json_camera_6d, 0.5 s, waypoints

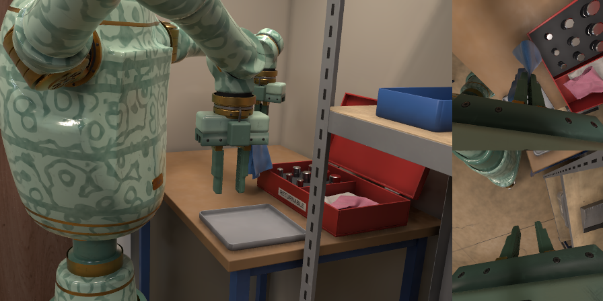R 5 57 815, -5 97 25, 96 -2 29, 28. L 90 -61 1296, -5 97 26, 93 13 -33, 4. Base. Camera 449, 5 -97 -25
{"right": {"position": [0.005, 0.057, 0.815], "rotation": [-0.289, -0.252, 0.923, 0.956, -0.024, 0.293], "gripper": 0.028}, "left": {"position": [0.090, -0.061, 1.296], "rotation": [0.355, -0.224, 0.908, 0.934, 0.133, -0.332], "gripper": 0.004}, "base": [0.000, 0.000, 0.000]}

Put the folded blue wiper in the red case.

{"right": {"position": [0.005, 0.058, 0.815], "rotation": [-0.289, -0.253, 0.923, 0.956, -0.024, 0.293], "gripper": 0.028}, "left": {"position": [0.148, -0.002, 1.142], "rotation": [-0.200, -0.258, 0.945, 0.979, -0.007, 0.205], "gripper": 0.007}, "base": [0.000, 0.000, 0.000]}
